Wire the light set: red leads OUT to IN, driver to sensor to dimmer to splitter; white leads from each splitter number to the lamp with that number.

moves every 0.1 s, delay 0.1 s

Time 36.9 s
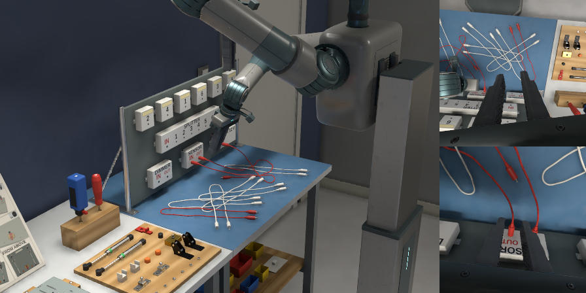C522 R495723780469593520445499417026e559638837 L506629718500600499466499406026e484555637

R551429493497503494500 L474566535502496504500e475523542
R549427495496504494500 L479568535502495505500e476523546
R548425497496504493500 L486571535502494506500e479523552
R547425498496504493500 L494572535503494507500e482522558
R547424498496504493500 L504571534503493509500
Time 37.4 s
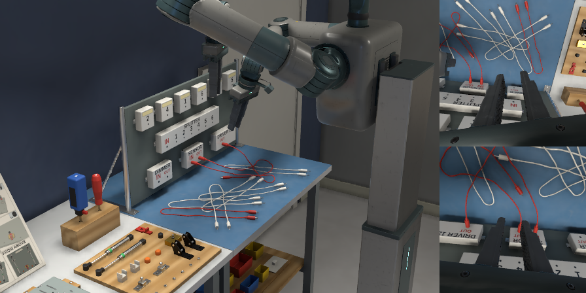C522 R514696777475596517441499419026e563622843 L495655731495600500471499404026e475563653

R547424499496504493500 L515570533503492510500
R547423499495504494500 L522569532503491510500
R546423499495504494500 L526568533503491510500
R546423499495504494500e526447509 L528566534503490510500
R545423499495504493500e528446507 L527565536503489509500
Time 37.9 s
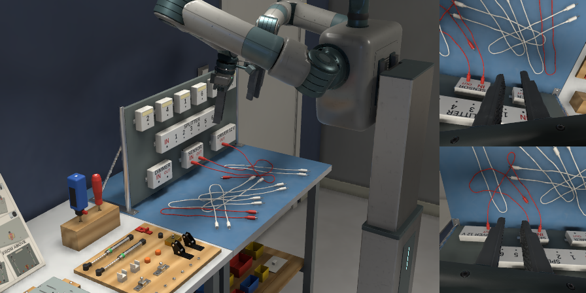C522 R531667776484598512437499422026e570603848 L498683744483599502482498402026e471572682

R545423499495504493500 L525564539502488509500e508561585
R545423498495504493500 L523562542502487508500e511571577
R544423498495504494500 L520561546501486508500e510582565
R543424498495504494500 L516560548501486507500e515583557
R542425498495504494500 L510561546501486505500e517580546
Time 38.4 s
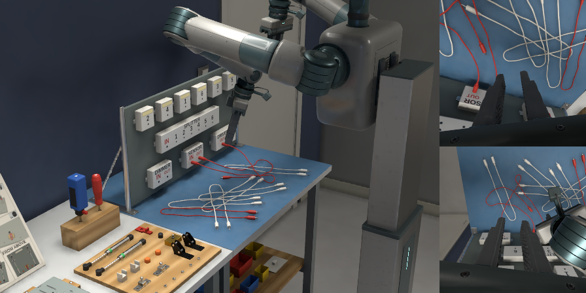C522 R547638777492599507433499426026e581582850 L507707759471596499498499400026e474595714

R540427498495504494500 L503563542501488504500e515582531
R533442498496503495500 L496560533501491503500e514572521
R521462497 L491554524
L490539515
L492523507501499501500
